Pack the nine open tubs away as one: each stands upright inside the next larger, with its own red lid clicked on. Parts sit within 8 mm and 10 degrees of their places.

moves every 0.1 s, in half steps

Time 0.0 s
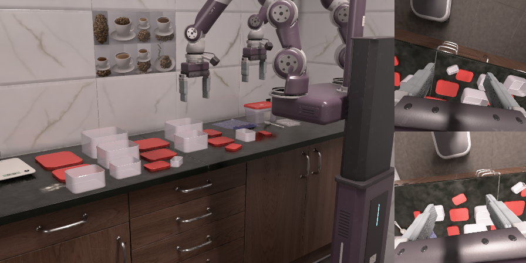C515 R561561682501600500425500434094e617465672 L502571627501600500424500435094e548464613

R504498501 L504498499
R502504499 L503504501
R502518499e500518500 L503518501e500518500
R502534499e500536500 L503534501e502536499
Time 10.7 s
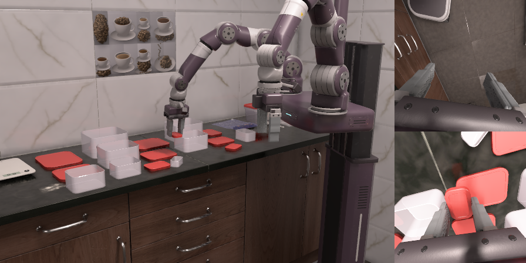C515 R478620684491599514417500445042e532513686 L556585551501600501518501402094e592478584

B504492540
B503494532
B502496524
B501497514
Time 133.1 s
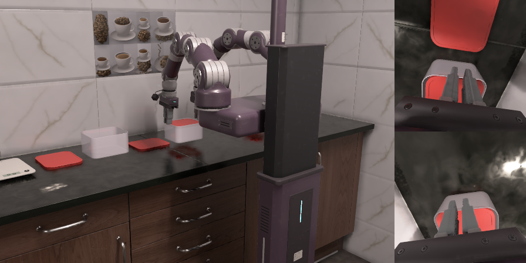C515 R504621770495600508559509420013e544520725 L468621743494600507442491581013e491523686

R510492503 L492492490
R504478499502500499500 L490480491
R493466492 L487464488
R476456479 L473454478501500502500
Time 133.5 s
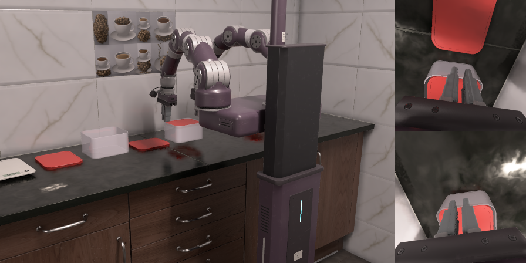C515 R504616770495600508559510420013e545517724 L466617741494600508442490581013e490520684

R458454466503502501487 L458454464501500504487
R441458453504500501500 L441458453499500504500
R428464445506500498500 L427464443500498506500
R422472441506500498500 L419474439500498506500
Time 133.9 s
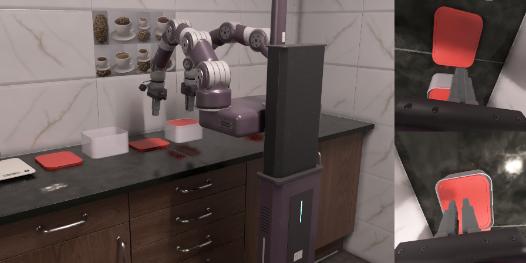C515 R491608760496599512559512420013e540513717 L453609732490599508441487580000e485511678

R422480441506500500500 L416480436500498506500
R420490441506500500500 L416488436499498509500
R422498441506500500500 L419498438499498509500
R427520443504500501500 L424518442500500506500
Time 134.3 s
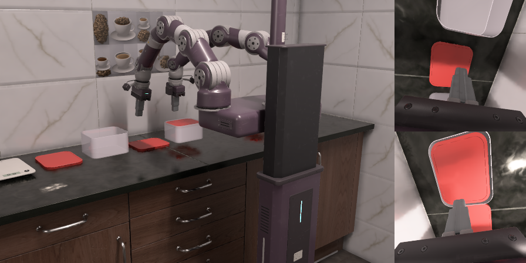C515 R474607748497599517559515421000e531517709 L435607719485599509441484580000e477508670

R435542449504500501500 L433542447500500506500
R457570469 L456570465
R479588484 L479586482
R496588495501500502500 L496586495
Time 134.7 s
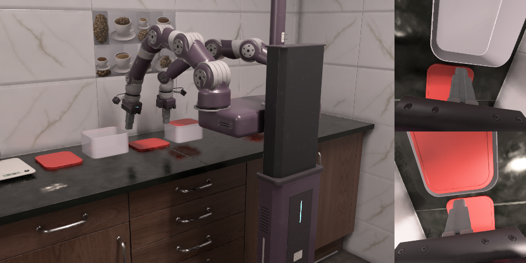C515 R466622741497598518559516421000e523530705 L426623712484598508442484580000e470516669

R503574501 L503574501
R504558501 L504558501
R504542501 L504542499
R504522501 L504522499501500502500
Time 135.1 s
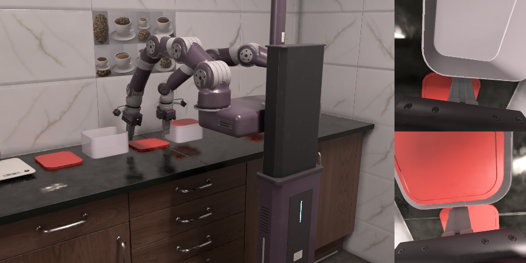C515 R466634742497598519559517421000e522540706 L426634712484598508442484580000e467525671

R504506501
hold
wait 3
L503498501
L504498501
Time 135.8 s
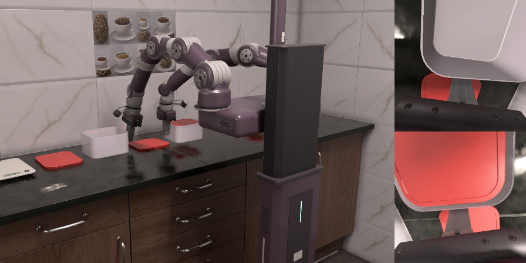C515 R466634742497598519559517421000e522541706 L426634713483598509442483580000e467526672

hold
hold
hold
R504510499 L502510499
R504524499 L502524499
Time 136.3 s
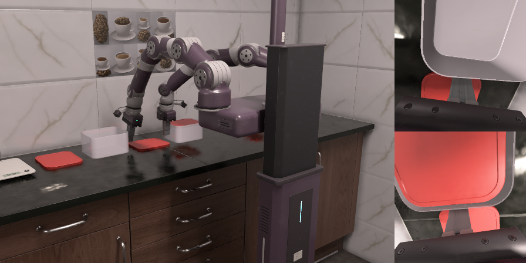C515 R466635742497598519559517421000e522542706 L427635713483598509442483580000e467527672

R504530499 L502532499
R502526499 L502528499
R502520499 L504520499
R501512497 L504510499
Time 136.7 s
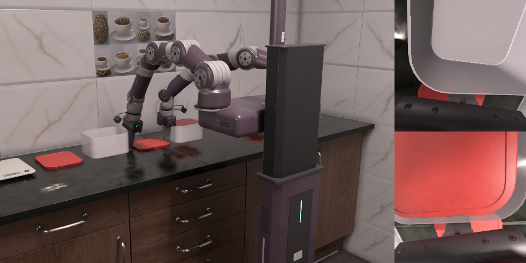C515 R466641741497598518559517421000e521547706 L427642713483598508442483580000e466532673

R499502496 L507502502
R498498494 L508498504
R495498493499500503500 L511498507501500497500
R493494492498498505500 L513494508503500497500
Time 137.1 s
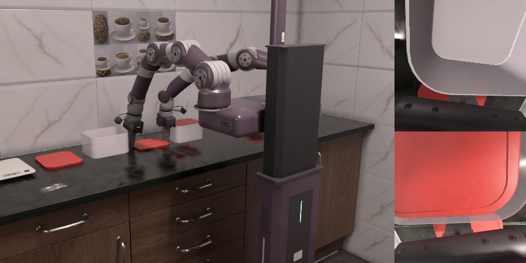C515 R466642741497598519559517421000e521548706 L427642713484598509442483579000e467532673

R490478491 L513478508503502497500
R490454491 L513456506
R490426491 L513432506
R493408492 L515412507
